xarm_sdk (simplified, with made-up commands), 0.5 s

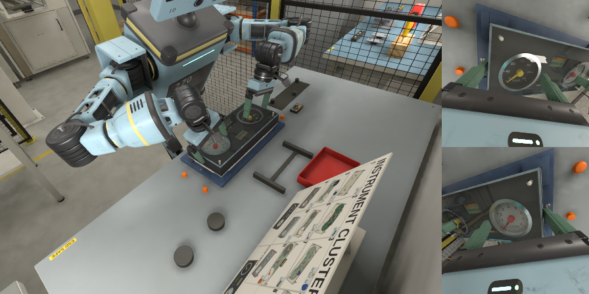R 432 -226 61, 0 30 -95, 0 -95 -30, 110. L 433 12 61, 0 -30 -95, 0 -95 30, 110. Base. Camera 847 -611 596, -51 51 -69, 75 65 -6
right.set_servo_cartesian([431.8, -225.6, 61.4, -162.4, 0.2, 0.2])
right.set_gripper_position(850)
left.set_servo_cartesian([433.0, 12.0, 60.7, 162.4, 0.1, -0.1])
left.set_gripper_position(850)
base.move(0.0, 0.0, 0.0)

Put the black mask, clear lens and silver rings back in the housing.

right.set_servo_cartesian([427.7, -247.3, 86.3, -161.5, 0.0, 0.8])
right.set_gripper_position(539)
left.set_servo_cartesian([428.5, 34.1, 87.1, 161.4, 0.1, -0.5])
left.set_gripper_position(541)
